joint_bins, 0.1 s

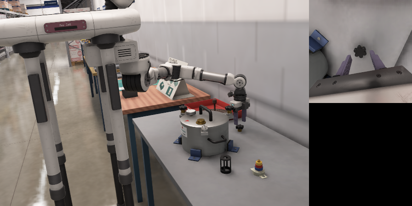R joints -50 86 101 83 93 79 37, 808 83 61, 0 0 -100, 95 32 0, 55. Torso joints 690. Base. Camera -26 -1242 660, 25 92 -29, 95 -29 -9

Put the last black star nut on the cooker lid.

129 127 130 127 130 126 131 127 128 128 128 128
